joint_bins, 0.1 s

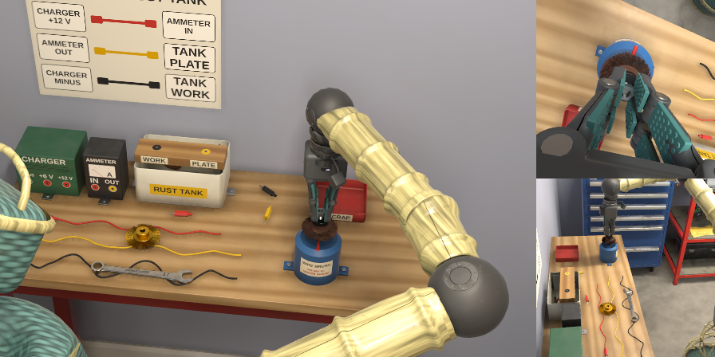R joints 138 59 51 105 -67 -89 -153, 683 -389 954, 1 0 -100, -18 98 0, 13. Torso joints 434. Camera -654 -541 2111, 76 15 -63, 22 -98 3

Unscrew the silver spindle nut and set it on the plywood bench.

132 126 127 127 132 126 144 0 128
